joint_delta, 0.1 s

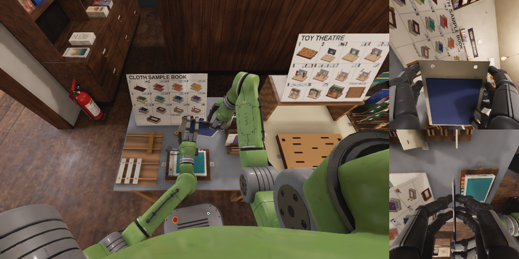R joints 7 -26 77 61 145 142 -46, 468 -160 1020, 5 34 -94, -99 17 0, 0, tips 19 -7 147, 18 8 147, -18 8 146, -18 -7 146. L joints -52 -23 18 87 69 50 68, 484 -48 1002, 99 -17 0, -6 -33 94, 126, tips 18 72 146, 18 -72 146, -18 -72 146, -18 72 146. Torso joints 817. Base. Head -10 60. Camera 98 -12 1647, 49 -9 -87, -17 -98 0

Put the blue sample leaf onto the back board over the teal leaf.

Rt500515492i500479490m500481491r500517492 L500500500500500500500486t500491504i500517506m500516506r500484506 B500500500
